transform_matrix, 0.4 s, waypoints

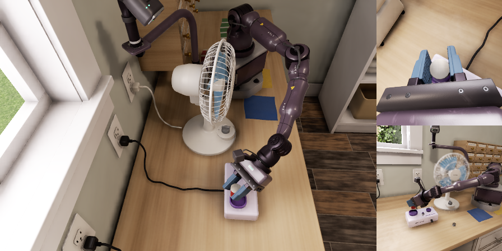R 420 -460 120, -12 -82 -56, -99 14 0, 29. Camera 643 -735 802, -55 37 -75, 63 77 -8
matrix: -0.076 -0.990 -0.116 0.420 -0.553 0.139 -0.821 -0.460 0.830 0.002 -0.558 0.120; gripper: 0.029

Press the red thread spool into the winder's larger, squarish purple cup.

matrix: -0.075 -0.990 -0.115 0.428 -0.553 0.138 -0.822 -0.456 0.830 0.002 -0.558 0.112; gripper: 0.000
